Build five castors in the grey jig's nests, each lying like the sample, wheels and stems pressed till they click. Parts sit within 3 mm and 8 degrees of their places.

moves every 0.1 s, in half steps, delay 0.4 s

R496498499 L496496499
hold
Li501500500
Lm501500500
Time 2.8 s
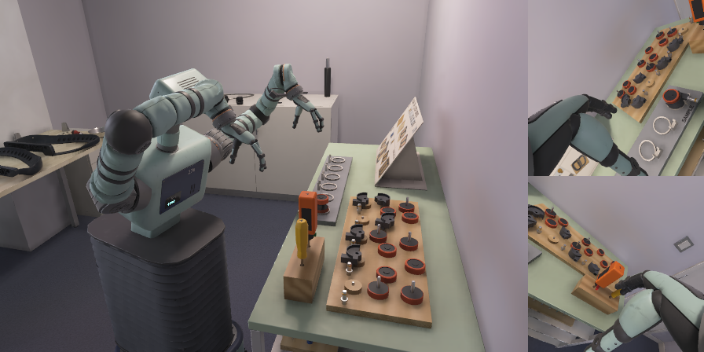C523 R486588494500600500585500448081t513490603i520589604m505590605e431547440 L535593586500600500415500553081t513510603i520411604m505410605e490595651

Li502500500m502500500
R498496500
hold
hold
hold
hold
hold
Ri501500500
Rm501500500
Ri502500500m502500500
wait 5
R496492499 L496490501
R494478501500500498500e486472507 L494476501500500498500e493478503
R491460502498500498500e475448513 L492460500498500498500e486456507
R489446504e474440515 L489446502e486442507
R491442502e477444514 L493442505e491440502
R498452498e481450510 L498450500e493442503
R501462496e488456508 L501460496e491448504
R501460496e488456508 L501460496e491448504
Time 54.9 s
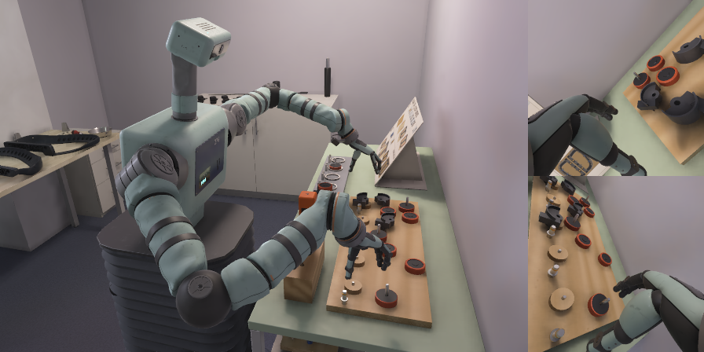C523 R553629430500600500593500537074t512496605i520583606m505582605e473602379 L584630570501600500406501534080t512507604i520414605m505414605e503571621

R520510504500494498500 L489498396500562500500
R518510504500494498500 L476504397500562500500
R514510501500496500500 L462508398500562500500
R510508502500496500500 L452510398500560500500
R508506502 L447514401500560500500
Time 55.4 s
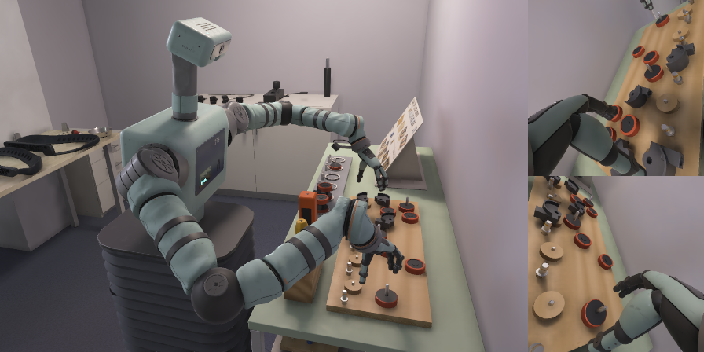C523 R561634431500600500590500543074t512496605i520583606m505582605e478604384 L583631541501600499441501581080t512507604i520414605m505414605e516586611

R506504501 L445514403500560502500
R506502501500498500500 L447514409500556502500
L459510430498540500500
R500498502 L474504458498526500500
L486500481500512500500
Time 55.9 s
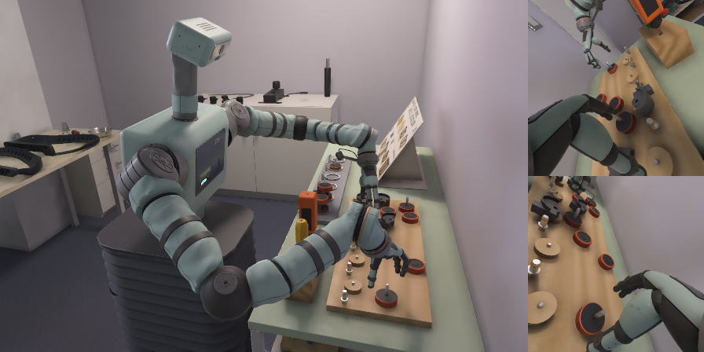C523 R565637432500600500588500547074t512496605i520583606m505582605e481605387 L573634513501600500496500600080t512507604i520414605m505414605e529596594

hold
hold
hold
hold
hold
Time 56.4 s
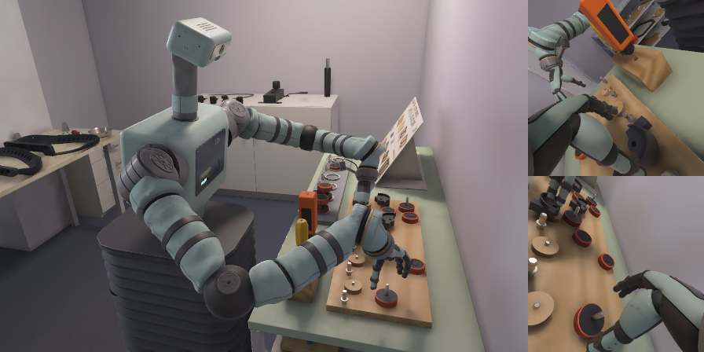C523 R566638432500600501588500547074t512496605i520583606m505582605e482605388 L563637497500600500530500596080t512507604i520414605m505414605e535600580

R498494500 L500498502
R496494499
hold
hold
hold
R500530502500500498500t500504500i500496500m500494500 L498524500t500494500i500504500m500505500
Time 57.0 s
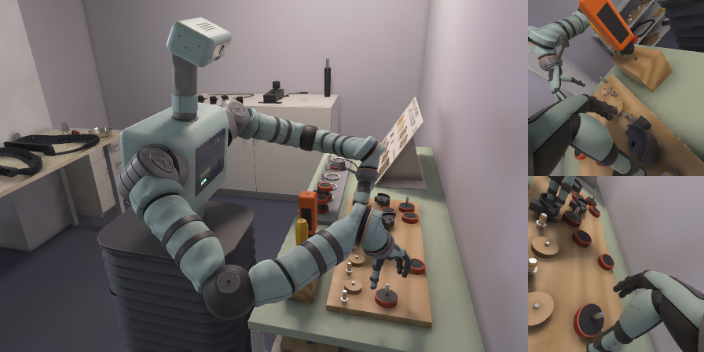C523 R566637432500600501588500547074t512496605i520583606m505582605e482605387 L564637497500600500529500596080t512507604i520414605m505414605e535600580

R499562504t500510500i500490500m500489500 L498550500t500489500i500510500m500511500
R500558502t500511500i500490500m500488500 L498546502t500489500i500510500m500511500
R500538502t500510500i500491500m500488500 L498528502500500498500t500490500i500510500m500512500
R498518502t500510500i500490500m500495500 L498514502t500490500i500510500m500510500
Rt500508500i500491500m500495500 Lt500496500i500501500m500502500
Rt500497500i500496500m500499500 Lt501489499i500502500m500503499
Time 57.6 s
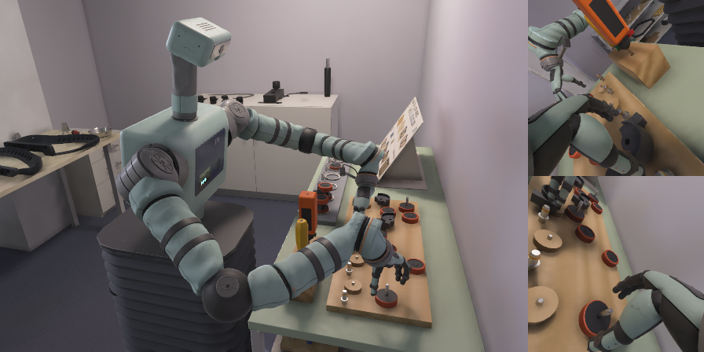C523 R566645432500600501588499547065t513500605i520578606m505577605e480609389 L564643497500600500529500596069t512501605i520419606m505419605e534603580

Rt501504499i500498499m500496499 L498498500t502481498i500505500m500507499
Rt501514498i499495499m500493498 Lt501479497i499508499m500510498
Rt502522497i499492499m500491498 Lt501479497i499511499m500512498
hold
Rt501522496i499488498m500488497 Lt501479497
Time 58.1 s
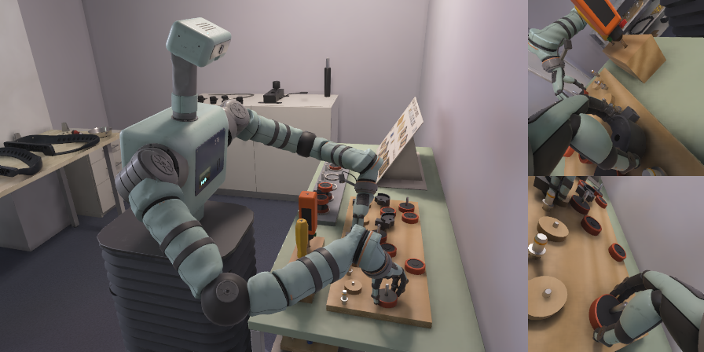C523 R566650432500600501588499547046t512509605i520567606m505567606e479612390 L564647497501600500529500596053t513493605i520427606m505428605e533606579

Rt501521496
R498490500 L498494502
R498478500 L498488502
R498454502498498500500 L498472500
R498432502498496500500 L498458502
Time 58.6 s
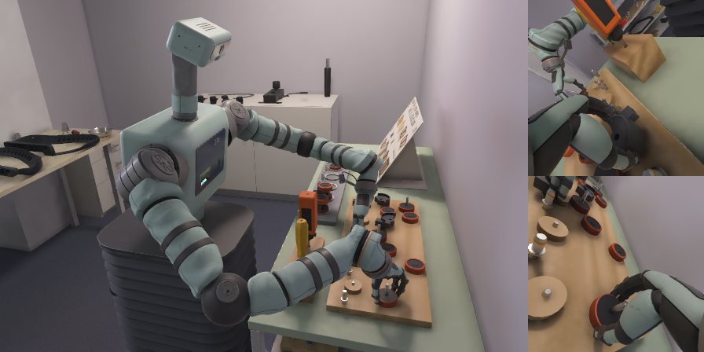C523 R566650432500600501588499547044t513511605i520567606m505566605e479612390 L564647497501600500529500596051t513491605i520428605m506428605e533606579

R496416499500486500500 L491444506
R498406500500472500500e522458492 L483438513
R498406500500460500500 L468444526
R498410502500450500500 L453458539
R498414502500444500500 L442472551
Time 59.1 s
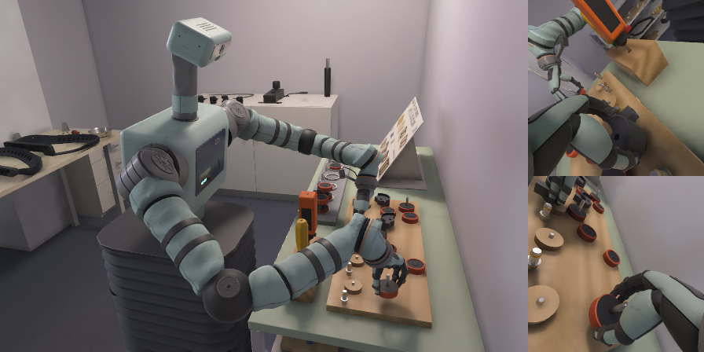C523 R566641432501600500587500548043t513510605i520566605m505566605e481607388 L564642497501600500529500596051t513491605i520428605m506428605e534603580

R498416500500442500500 L435486558
R498414502500442502500 L432496559
R498414502500444502500 L432502559
R498418502500446500500 L438506554e450490555
R498426502500450500500 L446506546
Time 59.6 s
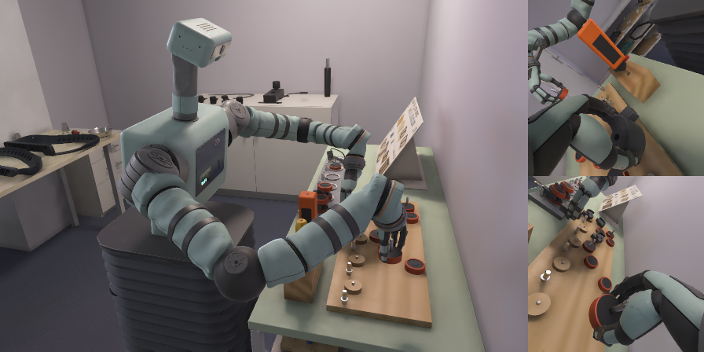C523 R566617432501600500562499579043t513510605i520566605m505566605e488594387 L554630506501600500529500596051t513491605i520428605m506428605e531595592

R498444500500464500500 L461506533
R498464500500478500500 L476504519502500502500
R498482498500488502500 L488500508
hold
R496498499
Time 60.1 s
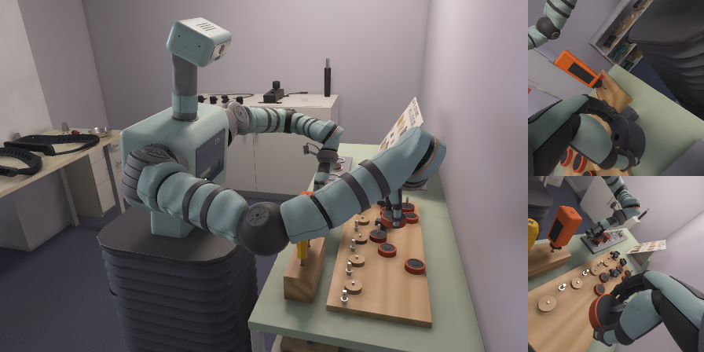C523 R566595432501600500513500599043t513510605i520566605m505566605e499577395 L538631521501600500529500596051t513491605i520428605m506428605e517591609

hold
hold
B500505500
B500512500
B500521500
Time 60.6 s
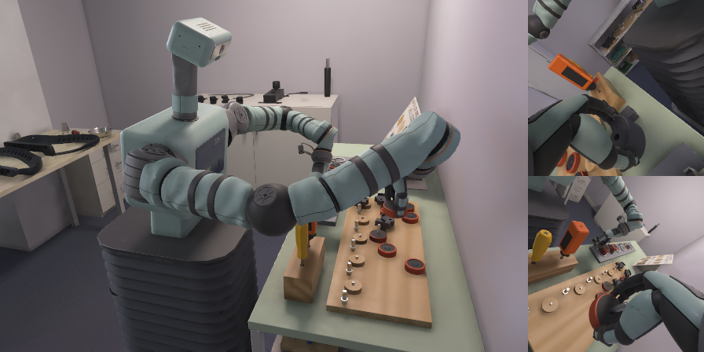C523 R567591432500600500502500600043t513510605i520566605m505566605e502572399 L535631524500600500529500596051t513491605i520428605m506428605e515589612

B500530500
B500538500
B500546500
B500552500
B500557500
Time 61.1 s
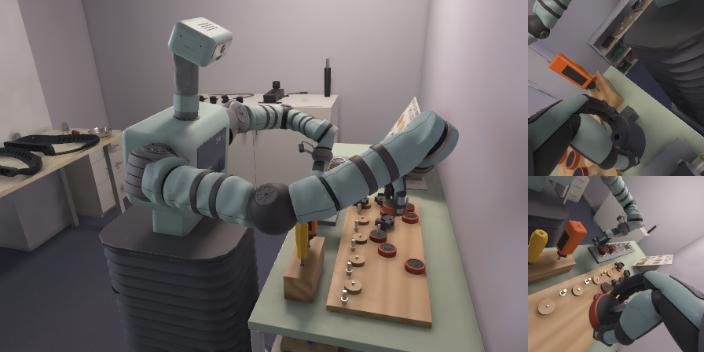C523 R567591436500600501502499600043t513510605i520566605m505566605e503572404 L536631527500600501529499596051t513491605i520428605m506428605e516589616

B500561500
B500565500
B499567500
B499569500
B500569500
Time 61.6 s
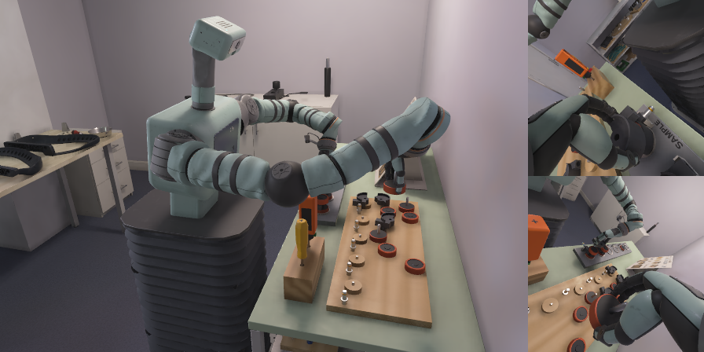C523 R575591462500600501502499600043t513510605i520566605m505566605e510572429 L543631553500600500529500596051t513491605i520428605m506428605e523589641

B500568500
B500566500
B500562500
B500557500
B500552500
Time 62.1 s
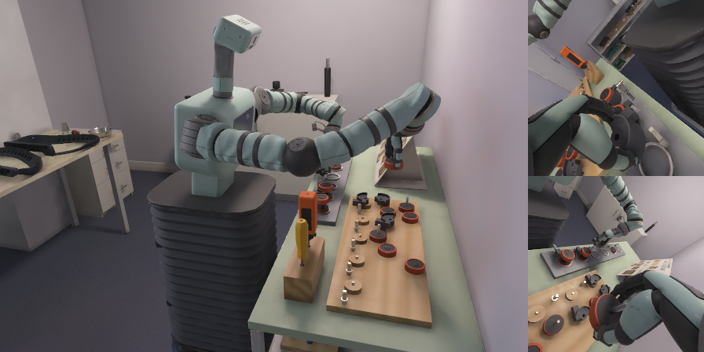C523 R585591498500600500502500600043t513510605i520566605m505566605e521572464 L554631589500600500529500596051t513491605i520428605m506428605e534589677

B500545500
B499538500
B499531500
Lt500479497i500510500 B500522500
B500513500
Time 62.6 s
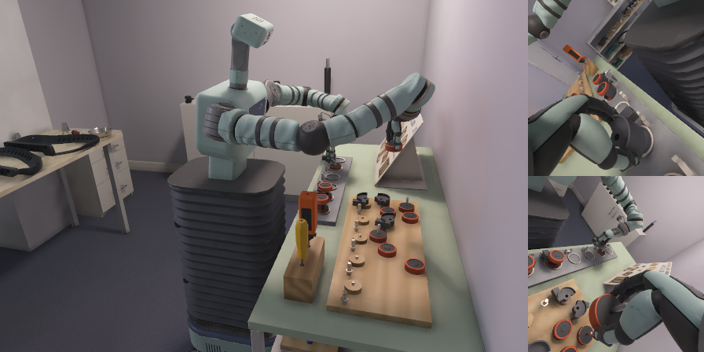C523 R595591530500600500502500600043t513510605i520566605m505566605e530572496 L563632621500600500529500596051t513491605i520428605m506428605e543590709

hold
hold
hold
hold
hold
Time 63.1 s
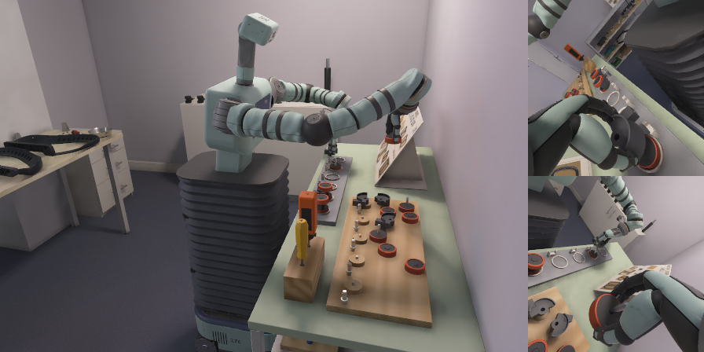C523 R599591545500600500502500600043t513510605i520566605m505566605e534572510 L567632636500600500529500596051t512492605i520428606m506428605e547590723

hold
hold
hold
R494498499
R486508509
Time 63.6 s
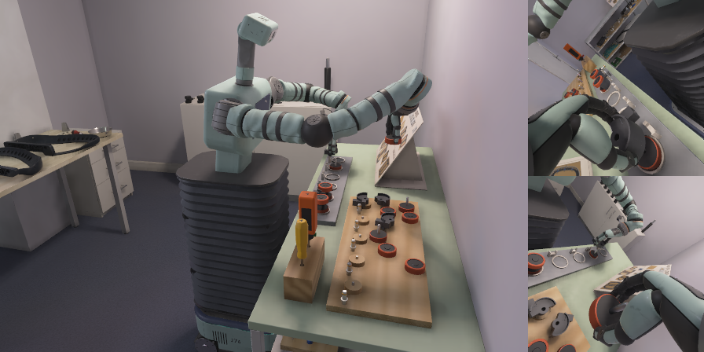C523 R599591544500600500502500600043t513510605i520566605m505566605e534572511 L567631635500600500529500596051t512491604i520428606m506428605e547589723

R475520523 L498498500t502479497i499510499m499512498
R457538542 L498500500
R439554559 L498500500
R431564567 L498502500
R428566571 L498504500
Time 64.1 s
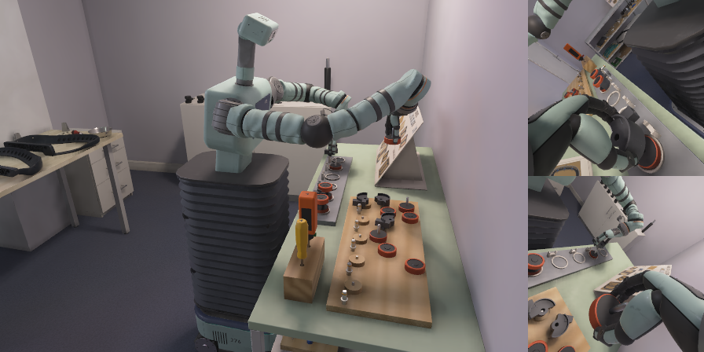C523 R598592545500600500502500600043t513510605i520566605m505566605e534574510 L567631635500600500529500596051t512491604i520428606m506428605e547589723

R428568573 L500504500500498500500
R428568573502500500500 L500504500
R428568573 L500506500
R428568571t500522496e480568518 L500506500498500500500
R428566569500500500500e479568524 L500504500
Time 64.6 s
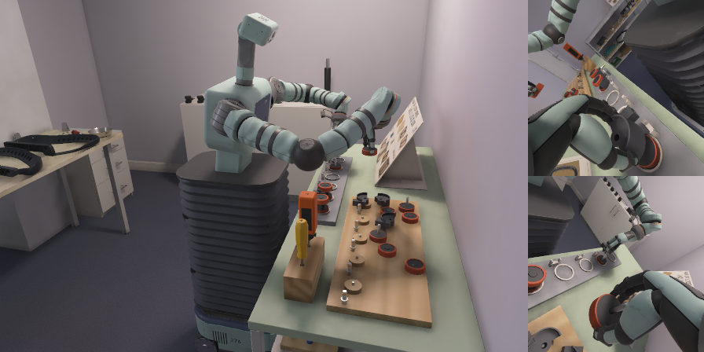C523 R583607561500600500503500600043t513510605i520566605m505566605e527589504 L567633635500600500529500596051t512492605i520429605m505428605e547590723

R433564566 L500504500
R448560553 L498502500
R464554535 L498502500500498500500
R481538514
R493520503 L498498498
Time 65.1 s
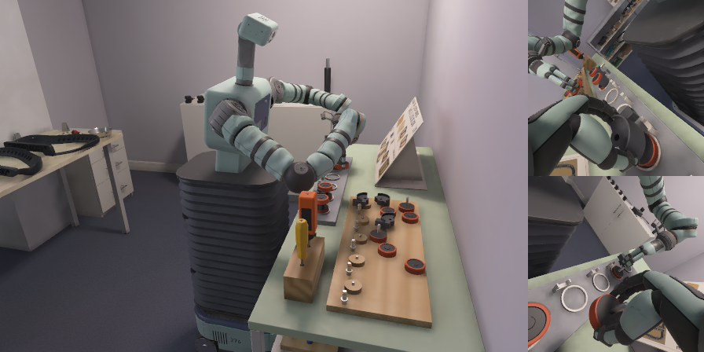C523 R564627581500600500503500600043t512510605i520566605m505566605e520607507 L568635636500600499528501596051t512492605i520429605m505428605e546592723

R498508500
hold
Lt503478497
hold
hold
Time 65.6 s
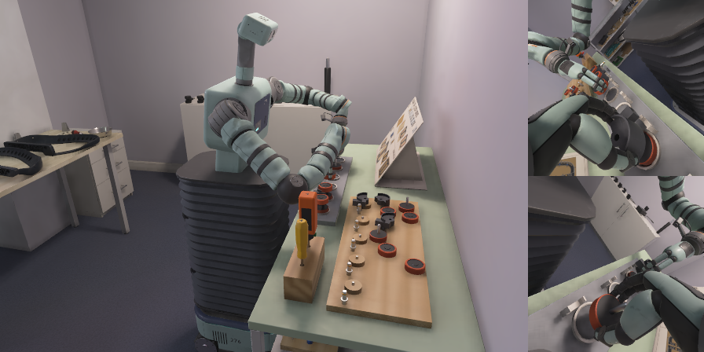C523 R556640590500600500503500600043t512510605i520566605m505566605e516617511 L568636636500600499527501596051t512492605i520429605m505428605e546592723

hold
hold
hold
hold
R498508498500500498500 L496500499501502496500
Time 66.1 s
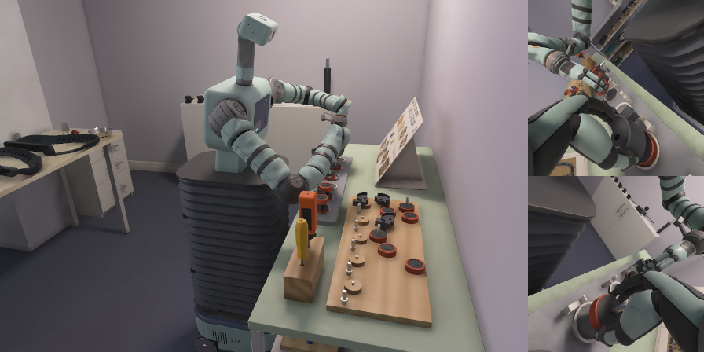C523 R556640590500600500503500600043t512510604i520566605m505566605e516617511 L568636636500600499527501596051t514492605i520428605m505429605e546592723

R498520498 L496504499501504494500t500478496m500511498
R496524499t502521496 L498510500
R498526500 L498512500
R498522500 L498514500
R498514500e490516508 L498516500
R498510500 L496518499
R496508497 L496516499
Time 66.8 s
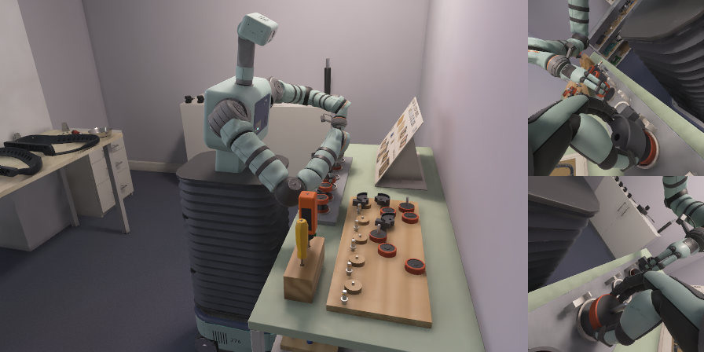C523 R556644590501600500503500600043t512510604i520566605m505566605e514619512 L568638636502600500529500596051t513492604i520428605m505428605e546593723

R496504499 L498514498
L498512498
L498506500
R498496498
hold
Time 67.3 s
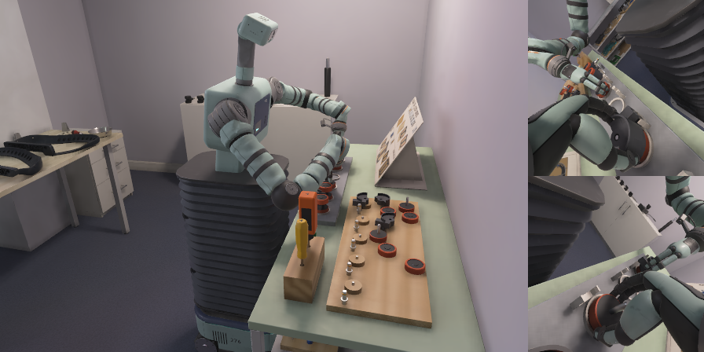C523 R556649590501600500503500600043t512510604i520566605m505566605e512623513 L568643636502600500529500596051t513492604i520428605m505428605e545597723

hold
R498500500t501516498i499492499m500492498 L498500498t501484499i499507500m500509499
R498502500t500506500i500497500m500497500 L498502498t500494500i500502500m500503500
R498502500t500499500i500501500m500501500 L498500500500500502500t500501500i500499500m500499500
Rt500499500i500502500 L498498500t500501500i500499500m500499500
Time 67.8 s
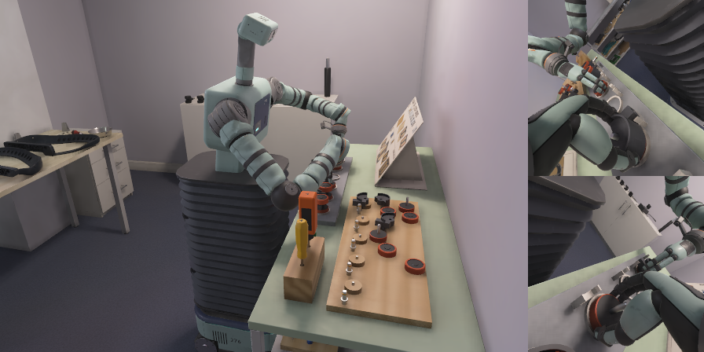C523 R556650590501600500503500600043t512510604i520566605m505566605e511623513 L568645636502600500529500596051t513492604i520429605m505428605e545598723

Rt500499500i500502500m500502500 Lt500501500i500498500m500498500
R498498500t500499500i500502500m500503500 L498496500t500502500i500498500m500498500
R498492500t500495500i500506500m500507501 L498488500t500506500i500494500m500495500
R498482500t500491500i500510500m500514501 L498476498t500511500i500489500m500490500
R498462498t500493500m500510500 L503456486500496498500t500509500i500492500m500492500
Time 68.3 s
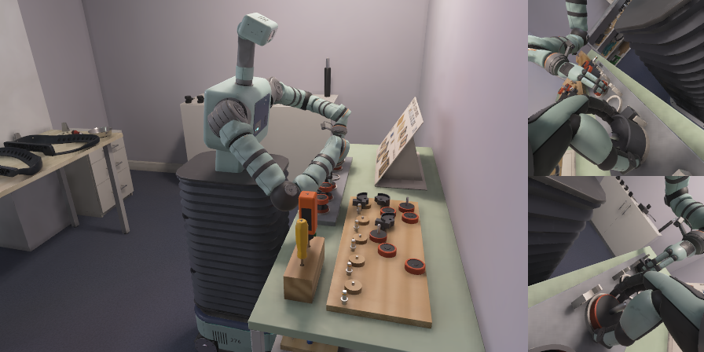C523 R556650590501600500503500600047t512507604i520568605m505566605e511623513 L568646636501600499529500596055t513494604i520427605m506427605e545598722

R499444494t500497500 L510444471500492500500t500504500i500497500m500496500
R506436479502498500500m500501500 L526448446500484500500
R516438461502494502500 L537460420500474500500
R529452439500492502500e510462471 L543470403500470500500
R536468424500492500500m500499500 L546478395498468500500
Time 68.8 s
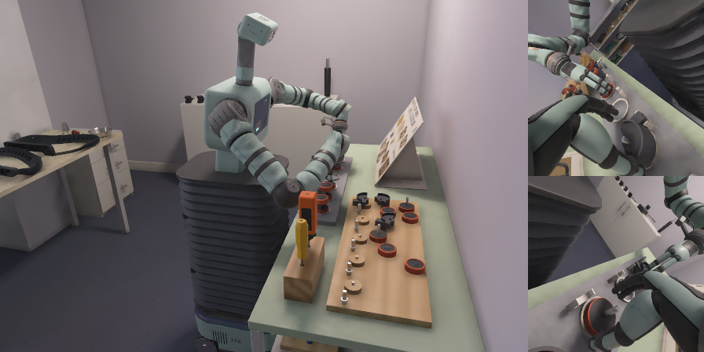C523 R556645590501600500503500600066t512500605i521578605m505579605e513621513 L569639634502600500527500596075t513505605i520416606m506417606e546596722

R538478414500490500500 L547484393498466500500
R539484412500488500500 L547490393498466500500e547520402
R541490412500490500500 L546494395498466500500e540518398
R541494412498490500500 L546498395498466498500e532512394
R541498411498490500500 L548498396498466498500
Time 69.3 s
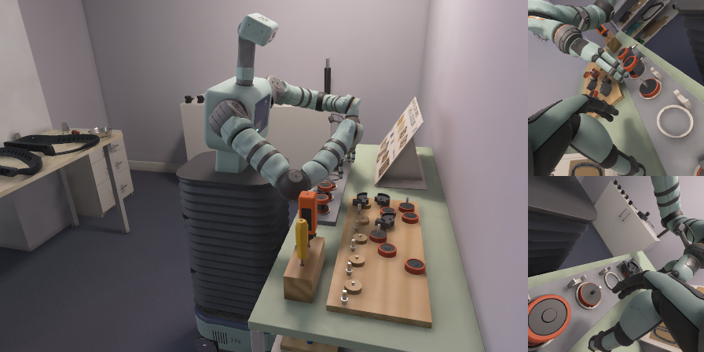C523 R564632575500600501497499600066t512500605i520578605m505579605e516610505 L581631610501600500502500600075t513504605i520417606m506417606e562597705

R543498411498490500500 L549498394498466498500
R543500413498490500500 L546500395498466498500
R541502412498488500500 L546504395498466500500
R540510414498490500500 L548510398498468500500
R539518418498490500500 L547518400500468498500
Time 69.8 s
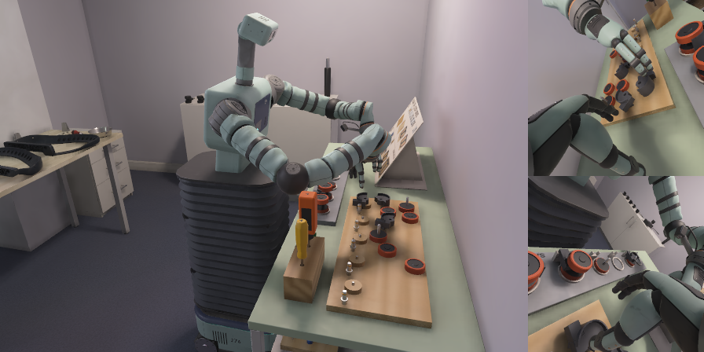C523 R575631550500600501486499599066t512500605i520578605m505579605e516603499 L594630581500600500470500596075t513504605i520417606m506417606e572599677

R538524424498490500500 L545524403498468498500
R532524433496492499500 L541524411498470498500
R522516453496494499500 L530518437499478496500
R512508474 L516512462499486496500
R504502493496498499500 L507504485
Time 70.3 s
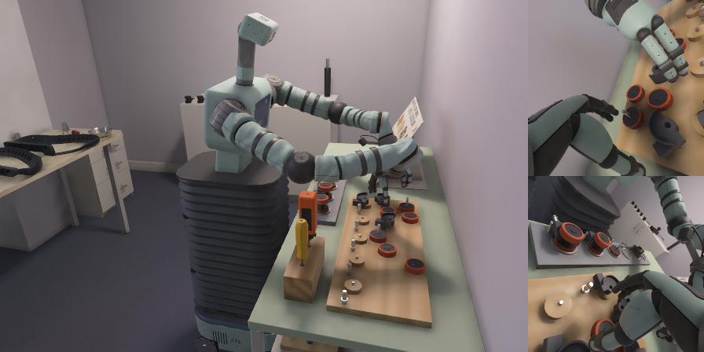C523 R587634526500600502476498597066t512500605i520578605m505579605e522595502 L607634552499600500443499582075t513504605i520417606m506417606e572596645

R498498502 L500500500
hold
hold
hold
hold
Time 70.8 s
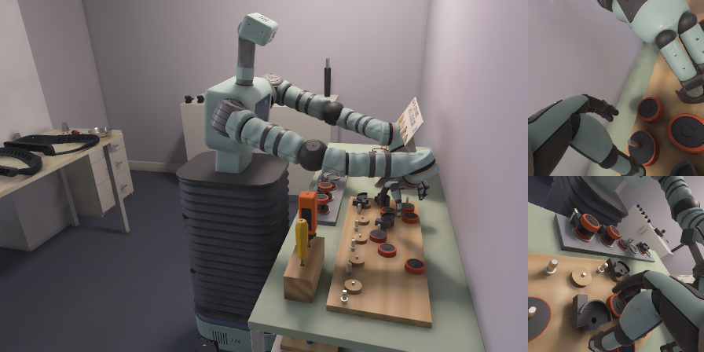C523 R592638516500600501472499596066t512500605i520578605m505579605e531590511 L613637538500600500432500573075t513504605i520417606m506417606e563590622

R495496505 L497496505
R492494507 L496496509
R492494507
hold
hold
R495524503t500501500i500498500m500499500 L497528505t500499500m500501500
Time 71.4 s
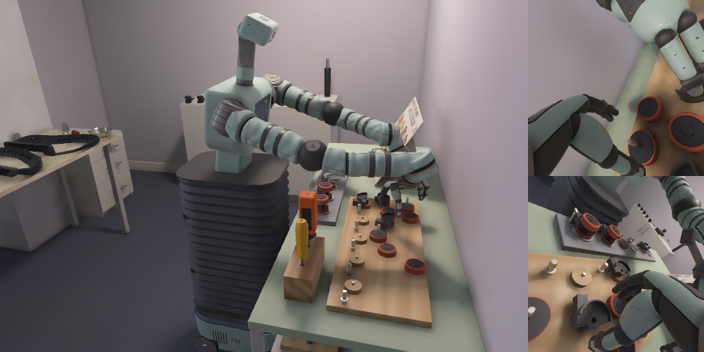C523 R592638516500600500472499596066t512500605i520578605m505579605e531590511 L613638539500600500432500573075t513504605i520417606m506417606e563590622

R495548503500500498500t500507500i500493500m500493500 L496560507500498500500t500493500i500506500m500507500
R497546505t500511500i500488500m500488500 L497556505t500489500i500511500m500511500
R497528504t500511500i500488500m500488500 L495536503500500500500t500489500i500510500m500511500
R495510505t500510500i500488500m500488500 L495514503t500490500i500510500m500512500
Rt500510500i500495500m500494500 Lt500490500i500510500m500505500
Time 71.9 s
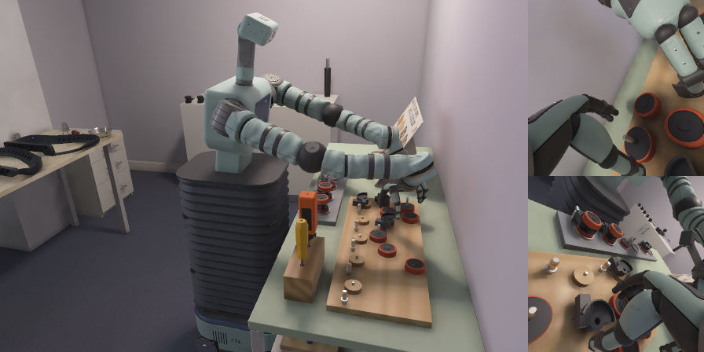C523 R591642516500600501472499596065t512500605i520577605m505578605e531591511 L613643540500600500431500573073t513503605i520417606m506418606e563592623

Rt500508500i499494500m500494500 Lt500497500i500503500m500506500
Rt501502499i499497499m500498499 Lt500501499m500502499
Rt501509498i499493499m500494498 Lt501493499i499503499m500505498
Rt502518496i499490498m500491497 Lt501484498i499508499m500507498
Rt501520496 Lt501478497i499510499m499509498
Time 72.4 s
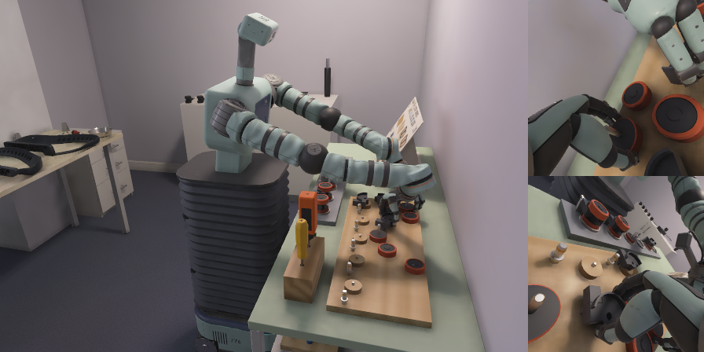C523 R592648516501600501472499596037t512513605i521563606m505563606e532594514 L613650539500600500431500572046t513490605i520432606m506432606e560595620

Rt501521495i499488497m500490497 L497494505
Lt501478496i499511498m500512497
L495494505t501479496
Rm499490497 Lm500512498
hold
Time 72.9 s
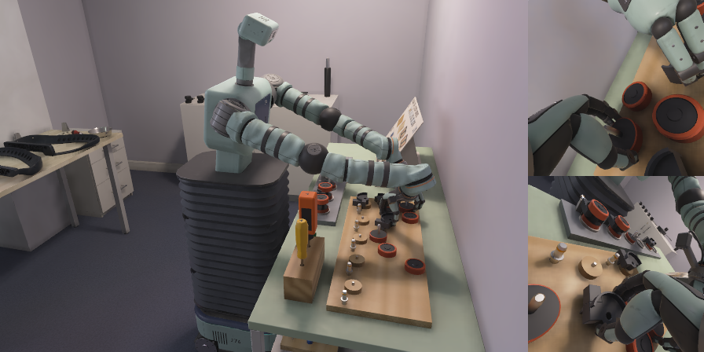C523 R592648516501600501472499596035t513514604i520561605m505561605e532594514 L613650539500600500431500572044t513489604i520433606m505433605e560595620

R495494503 L497492505
R495490503 L497484505
R495478505 L496462507
R493462505 L494434509
R492446507 L488424528500502500500
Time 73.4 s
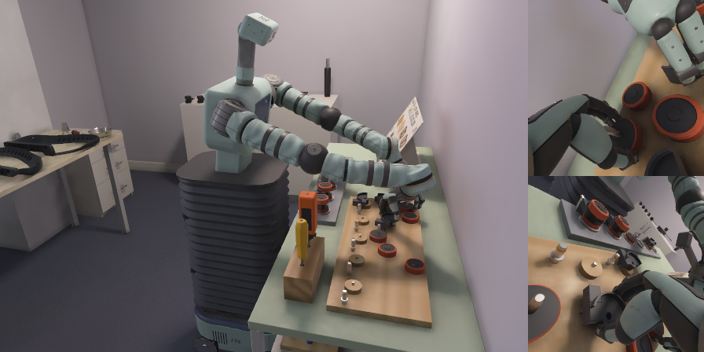C523 R592648516501600501472499596034t512514604i521561605m505561605e532594514 L613650539500600500431500572043t513490604i520434605m505434605e560595620

R488434516 L478432557500504500500e545500579
R483436533500498500500 L472448586500506500500
R473448550500496500500 L465466609500506502500
R466460564502494500500 L461478619502508502500
R459472577502492502500 L461484620502508502500
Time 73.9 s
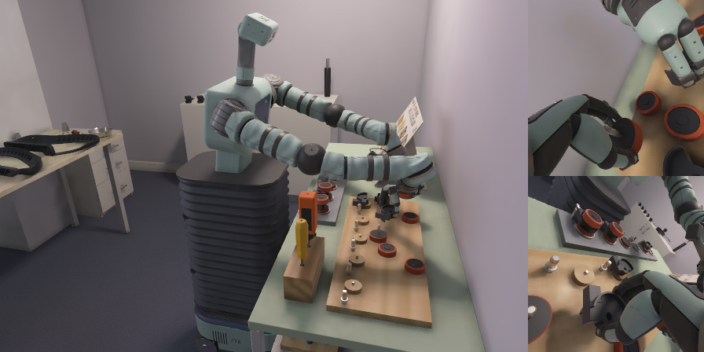C523 R591639517501600501472500596034t512514604i521561605m505561605e530593510 L612636543501600500432500573043t513490604i520434605m505434605e565593627

R456482583502492502500 L461490620502508502500
R456488583502492500500 L461496620502508502500
R458492585502492500500 L461498620502508502500
R458496585502490500500 L460498622502508502500
R458498585502490500500 L461498620502508502500
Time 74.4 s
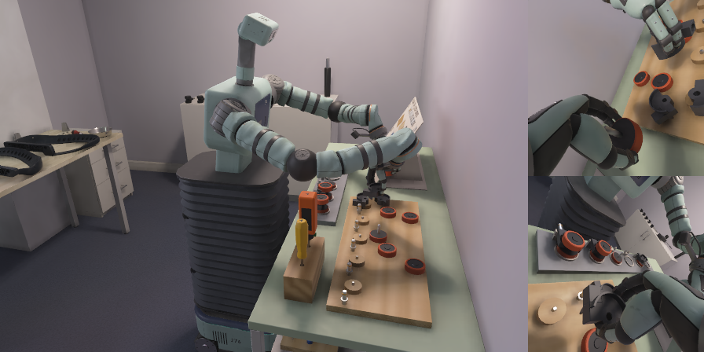C523 R583629533500600500467500594034t512514604i521561605m505561605e523594502 L603629573501600499436501577043t513490604i520434605m505434606e574598660

R458498585502492500500 L461500619501508504500
R458498585502492500500 L461500619501508504500
R456500583502492502500e514524531 L461500619502508502500
R457502581500492502500 L461504619502508500500
R459506581500492500500 L461510619502508502500
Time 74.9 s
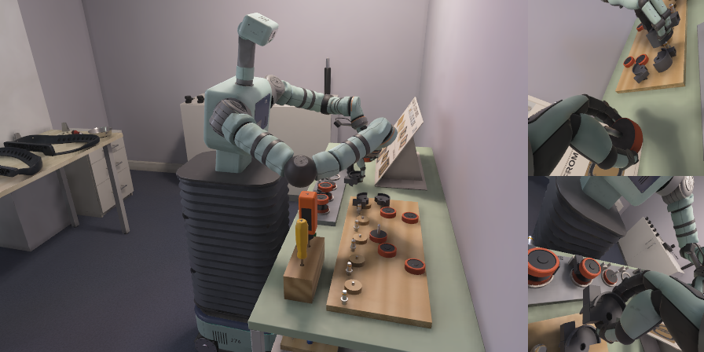C523 R572628556501600500459500591034t512514604i521561605m505561605e521599503 L593629606501600499442501582043t513490604i520434605m505434606e567598694

R459512579502492500500 L461514619502506502500
R460518573502492500500 L462516615502506502500
R465520560502494500500 L467522597502506502500
R475522544502496500500 L475528570500504500500
R485520525500496500500 L486528540500502500500
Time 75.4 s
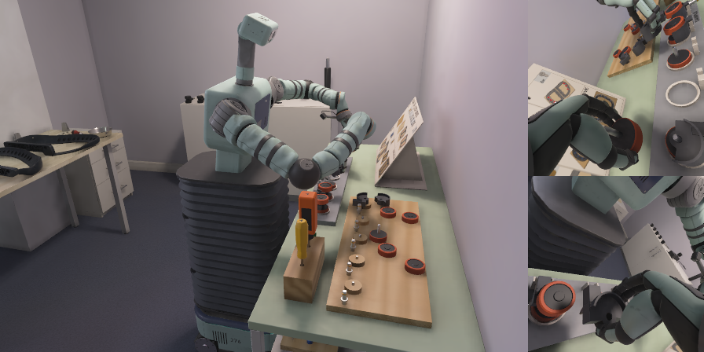C523 R561629579500600500452500588034t512514604i521561605m505561605e525604510 L583631639500600500449500586043t513490604i520434605m505434606e547586725

R494512509 L494524517502502500500
R498506502 L497514504
hold
hold
hold
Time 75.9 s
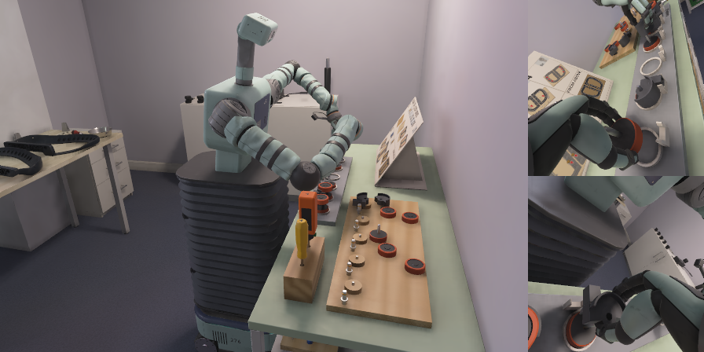C523 R555635592500600500448500585034t512514604i521561605m505561605e526610519 L577638658500600500452500588043t513490604i520434605m505434606e530563735

hold
hold
R499498496 L499498496
R499498494
L498498498
hold
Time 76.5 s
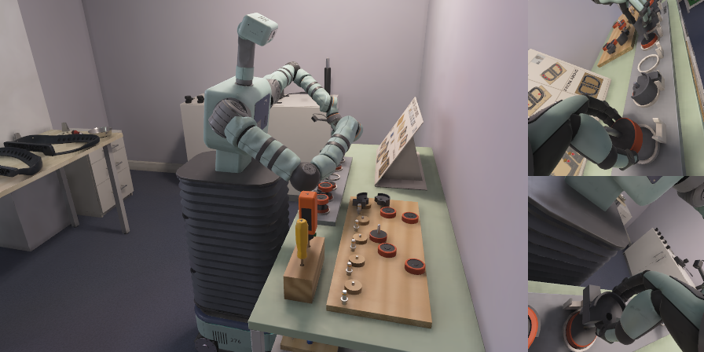C523 R555636592500600500448500585034t512514604i521561605m505561605e526611519 L576640659500600501452499588043t513490604i520434605m505434606e530565735

hold
R498498500 L496498497
R500502500500498500500 L496506497
R500506502500494502500 L496518497500500498500
R498510502 L496526499
